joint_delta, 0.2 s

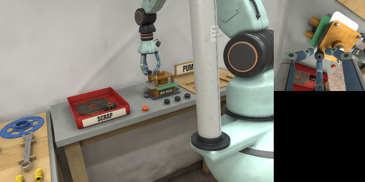R joints -10 21 105 -1 47 -166, 454 86 111, -1 1 -100, -100 6 1, 34, tips 0 -25 147, 21 13 146, -21 13 147. Torso joints 280. Base. Camera -411 515 408, 86 -35 -38, -41 -91 -9

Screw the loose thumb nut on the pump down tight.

R500500500500500520490t500505500i496497500m505497500 B500500500
